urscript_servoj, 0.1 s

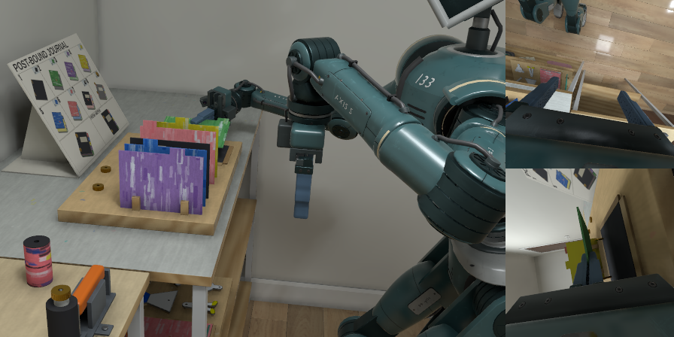R joints 41 36 -7 55 -71 77 4, 617 -320 94, 49 85 -19, 1 -23 -97, 2. L joints 103 77 -78 127 109 -107 54, 320 305 201, -1 -2 -100, 0 100 -2, 110. Torso joints 353. Base. Camera 315 1182 586, 9 -92 -37, -99 -12 5
servoj([0.7071, 0.6313, -0.1227, 0.9670, -1.2458, 1.3456, 0.0698]) # right
rq_move(250) # right
servoj([1.7926, 1.3385, -1.3555, 2.2179, 1.8991, -1.8667, 0.9364]) # left
rq_move(0) # left
set_torso([0.353])
set_base([0.000, 0.000, 0.0000])

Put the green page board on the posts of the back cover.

servoj([0.7069, 0.6224, -0.1276, 0.9419, -1.2451, 1.3477, 0.0488]) # right
rq_move(255) # right
